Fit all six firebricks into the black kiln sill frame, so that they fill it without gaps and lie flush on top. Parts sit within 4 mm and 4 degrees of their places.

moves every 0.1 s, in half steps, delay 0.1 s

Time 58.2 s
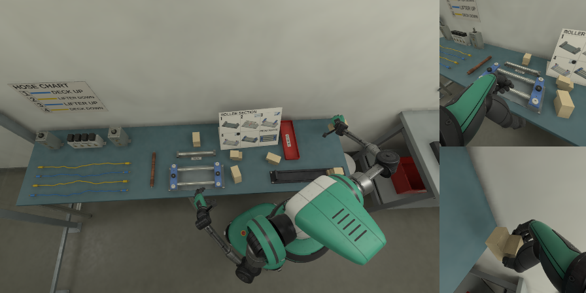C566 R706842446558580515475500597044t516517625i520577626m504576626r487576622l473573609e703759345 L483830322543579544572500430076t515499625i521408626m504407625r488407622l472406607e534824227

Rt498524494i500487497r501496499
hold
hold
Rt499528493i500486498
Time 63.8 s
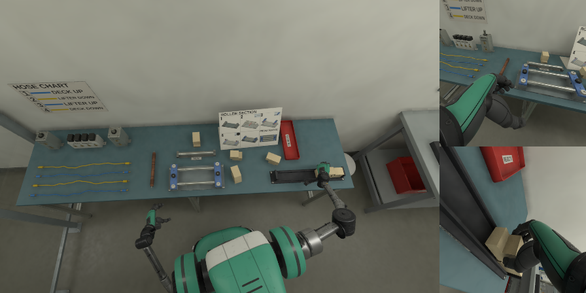C566 R674862368560580504492500600044t515517624i521577625m504576625r488576621l473573609e638768279 L422830298551579533554500416076t515499625i521408626m504407625r488407622l472406607e450824194

R500510500
R502510501
R504508501
R506506500
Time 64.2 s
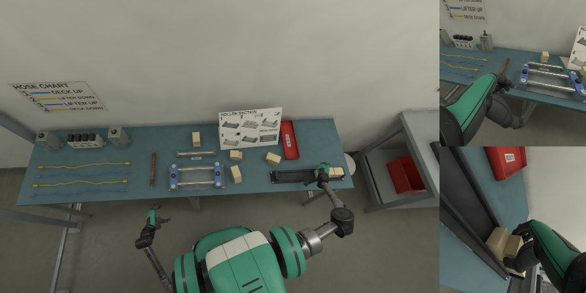C566 R675864368561580504492501600044t515517624i521576625m504576625r488576621l473573609e638769280 L422830298551579533554500416076t515499625i521408626m504407625r488407622l472406607e450824194

R506506500t502529492
R506506500
R504506499
R504506499
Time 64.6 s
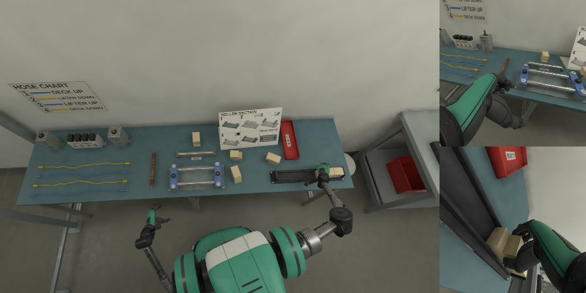C566 R676866368560580505492500600044t515517624i521576625m504576625r488576621l473573609e637770281 L422830298552579533554500416076t515499625i521408626m504407625r488407622l472406607e450824194

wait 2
Rt501523495i500489498m500494499r500497500
R503502499t500508499i500496500m500498500r500499500
Rt500499500i500501500m500501500r500501500l500501500
Rt500499500i500501500m500501500r500501500l500502500
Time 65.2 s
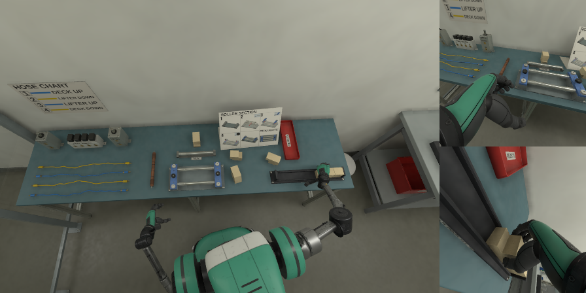C566 R676866368561579505492500600045t515516624i521577625m504576625r488576621l473573609e637770281 L422830298552579533554500416076t515499625i521408626m504407625r488407622l472406607e450824194

Rt500499500i500502500m500502500r500502500l500503500
Rt500498500i500502500m500502500r500503500l500503500
Rt500494500i500505500m500505500r500506500l500507500
Rt500496500r500504500
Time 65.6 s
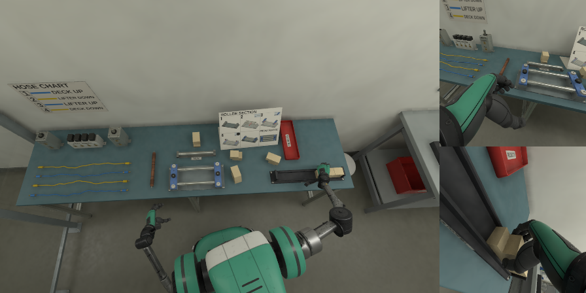C566 R676866368561579504492500600050t515514624i521579625m504579625r488578621l473576609e637771281 L422830298552579533554500416076t515499625i521408626m504407625r488407622l472406607e450824194

Rt500498500i500502500m500502500l500505500
Rl500504500
Rt500501500
hold
hold
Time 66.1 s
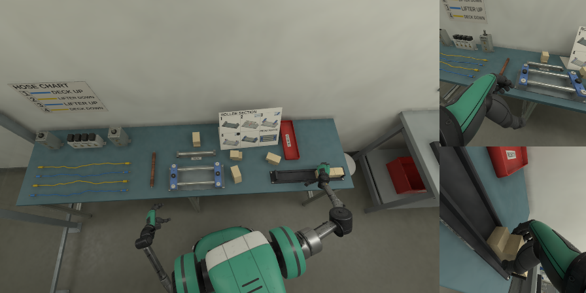C566 R676866368560580504492501600057t515511624i521583625m504582625r488582621l473585609e637771281 L422830298551579533554500416076t515499625i521408626m504407625r488407622l472406607e450824194

R500472500t500495500i500505500m500506500r500506500l500506500
R497442501t500498500i500503500m500503500r500503500l500503500
R490412503501500503500t500498500r500502500
R475404506501500509500
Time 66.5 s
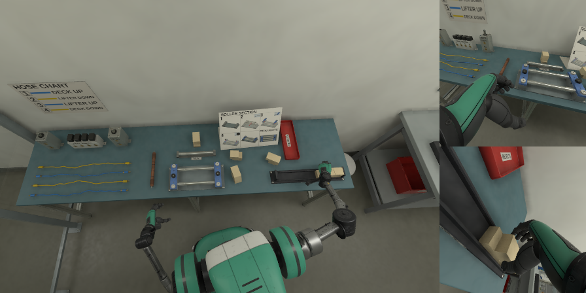C566 R676859368561579505492500600062t515508624i521586625m504586625r488586621l473589609e639767278 L422830298551579533554500416076t515499625i521408626m504407625r488407622l472406607e450824194

R442424513500502519500
R410458521497502526500
R391486526497504533500
R388494528497504533500
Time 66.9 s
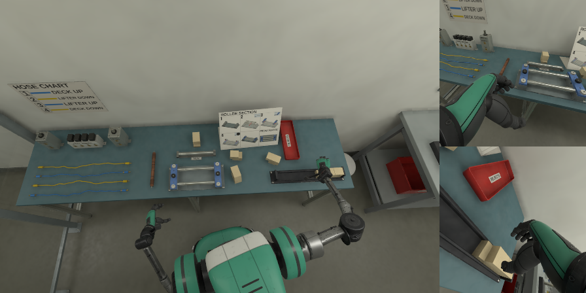C566 R662846371549587504493500600062t515508624i521586625m504585625r488586621l473588609e641760273 L422830298551579533554500416076t515499625i521408626m504407625r488407622l472406607e450824194

R386496527498504535500
R386496527498504535500
R389496526499504533500
R387496525499504533500
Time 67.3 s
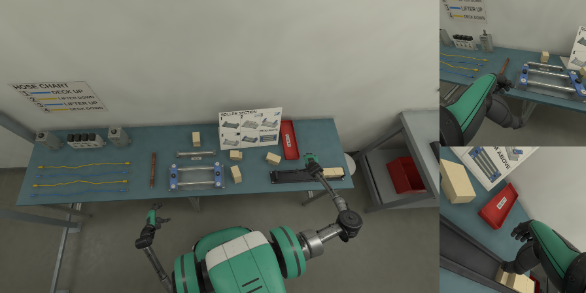C566 R639845376527596501496500600062t515508624i521586625m504585625r488586621l473588609e640762276 L422830298551579533554500416076t515499625i521408626m504407625r488407622l472406607e450824194

R389496526500504534500
R389496526500504534500
R389498526500504534500
R389498526500504534500e481514534
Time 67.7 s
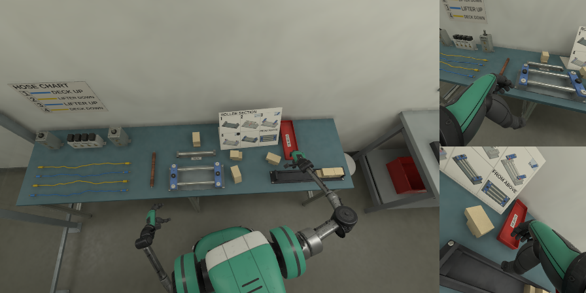C566 R615845381504600501499499600062t515508624i521586625m504585625r488586621l473588609e638765281 L422830298551579533554500416076t515499625i521408626m504407625r488407622l472406607e450824194

R389498526500504534500
R389496526500504534500
R387498523499502533500
R389500524500502534500
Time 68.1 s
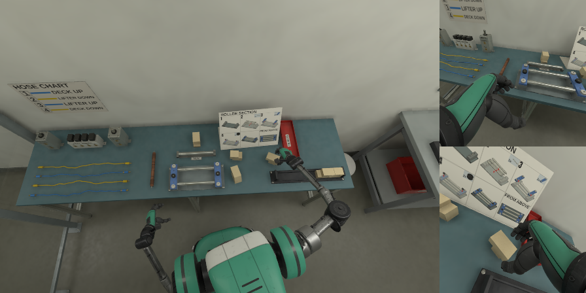C566 R592844386480598501502500600062t515508624i521586625m504585625r488586621l473588609e633769288 L422830298551579533554500416076t515499625i521408626m504407625r488407622l472406607e450824194

R389498526501504532500
R389500526503506533500
R387500525503504533500
R387500523502504535500e459526536
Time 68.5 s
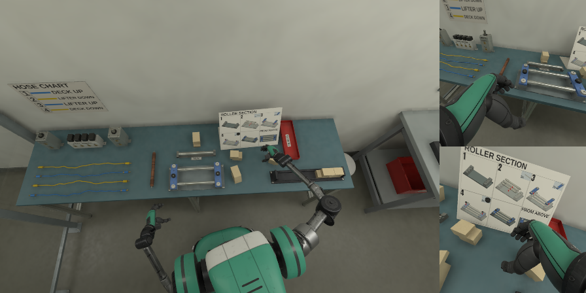C566 R568844392458591502504500600062t515508624i521586625m504585625r488586621l473588609e627774295 L422830298551579533554500416076t515499625i521408626m504407625r488407622l472406607e450824194

R387500523502504535500
R394500521502504530500
R431502513501502520500
R469498508501502509500
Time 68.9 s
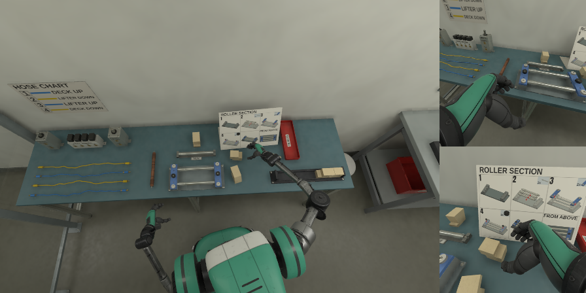C566 R545844396439579503506500600062t515508624i521586625m504585625r488586621l473588609e618780302 L422830298551579533554500416076t515499625i521408626m504407625r488407622l472406607e450824194

hold
hold
hold
hold
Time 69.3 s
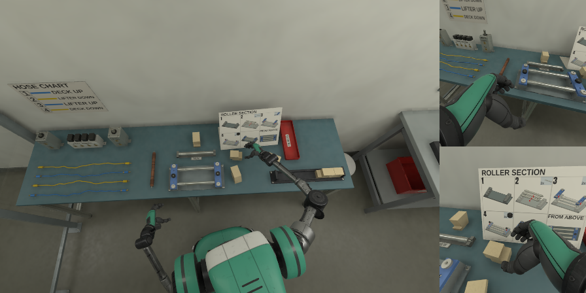C566 R544844397438578504507500600062t515508624i521586625m504585625r488586621l473588609e616781303 L422830298551579533554500416076t515499625i521408626m504407625r488407622l472406607e450824194

hold
R467518509501498503500
R436538519501496503500
R418554521501494503500
R429556521
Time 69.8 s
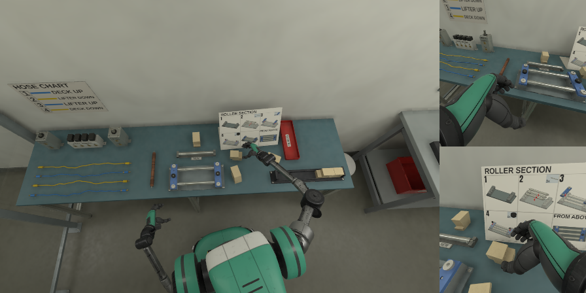C566 R538847398437577504505500600062t515508624i521586625m504585625r488586621l473588609e611784306 L422830298551579533554500416076t515499625i521408626m504407625r488407622l472406607e450824194

R453564513500498500500
R481566506
R497558501
R502542501e476516502
